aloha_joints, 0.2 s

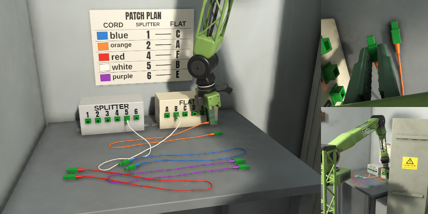R joints 16 61 101 -35 21 133, 835 -272 33, -4 -20 -98, -91 42 -5, 11. Torso joints 874. Base. Camera 212 545 444, 71 -63 -32, -67 -74 -1
[0.276, 1.062, 1.755, -0.613, 0.371, 2.313, 0.10, 0.874, 0.000, 0.000, 0.000]

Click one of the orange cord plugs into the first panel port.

[0.257, 1.020, 1.759, -0.559, 0.392, 2.179, 0.00, 0.874, 0.000, 0.000, 0.000]
